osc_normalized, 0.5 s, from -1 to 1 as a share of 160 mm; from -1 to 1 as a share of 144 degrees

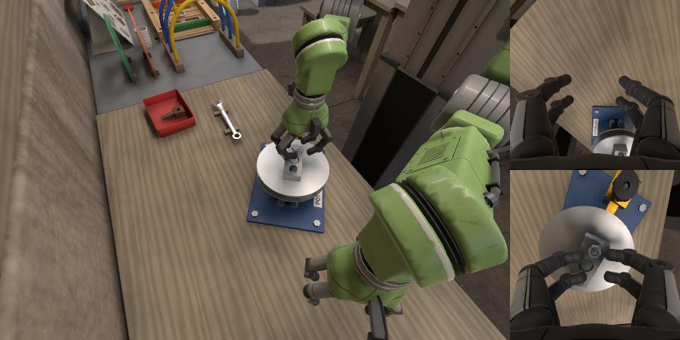R 345 22 947, 0 0 -100, -98 21 0, 26, tips 18 -21 130, 18 20 131, -18 20 130, -18 -20 130. L 473 317 976, 0 0 -100, 78 -62 0, 69, tips 18 42 146, 18 -43 147, -18 -43 146, -18 43 146. Base. Camera 635 324 1416, -29 -52 -80, -87 49 0

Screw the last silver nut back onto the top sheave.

[-0.101, -0.042, -0.003, 0.002, -0.002, 0.415, 0.59, 0.000, 0.000, 0.000, 0.000, 0.000, 0.000, 0.000, 0.000, 0.000, 0.000, 0.000, 0.000, 0.000, 0.000, 0.000, 0.000, 0.000, 0.000, -0.10, 0.000, 0.000, 0.000, 0.000, 0.000, 0.000, 0.000, 0.000, 0.000, 0.000, 0.000, 0.000, 0.000, 0.000, 0.000]
